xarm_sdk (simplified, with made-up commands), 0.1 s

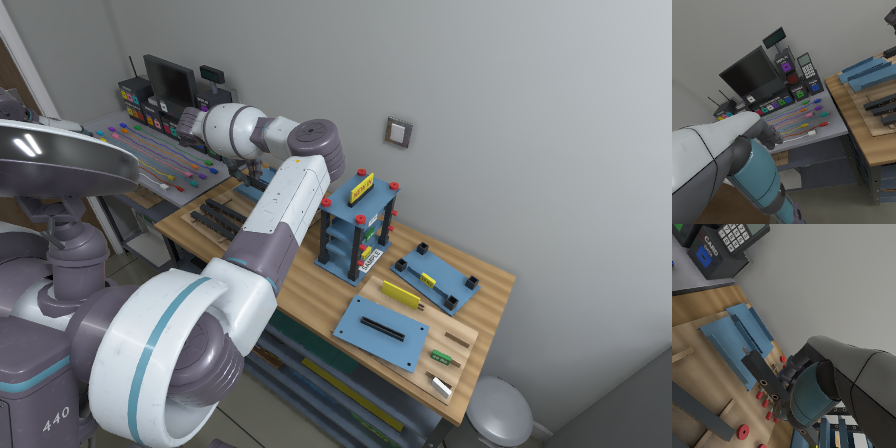R 765 53 180, -15 -43 -89, 96 -29 -2, 14, tips 22 39 153, 33 74 155, 9 73 155. L 599 549 243, -1 0 -100, -100 0 1, 119, tips 21 14 152, 30 -130 154, 6 -130 154. Base. Camera -126 -452 890, 72 16 -67, 26 -96 5
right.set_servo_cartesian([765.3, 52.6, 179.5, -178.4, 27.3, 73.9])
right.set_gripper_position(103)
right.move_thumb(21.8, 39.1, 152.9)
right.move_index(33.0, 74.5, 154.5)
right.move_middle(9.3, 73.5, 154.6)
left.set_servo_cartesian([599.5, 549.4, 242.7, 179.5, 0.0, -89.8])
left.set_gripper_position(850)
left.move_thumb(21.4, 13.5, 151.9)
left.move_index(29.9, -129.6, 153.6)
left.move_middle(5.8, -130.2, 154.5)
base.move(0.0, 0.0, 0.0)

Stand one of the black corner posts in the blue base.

right.set_servo_cartesian([757.3, 21.0, 225.5, -178.4, 27.3, 73.4])
right.set_gripper_position(0)
right.move_thumb(22.4, 52.2, 149.2)
right.move_index(32.3, 69.2, 152.4)
right.move_middle(8.4, 65.5, 150.6)
left.set_servo_cartesian([599.4, 549.7, 242.4, 179.4, 0.0, -89.8])
left.move_middle(5.7, -130.1, 154.5)
base.move(0.1, 0.0, 0.0)
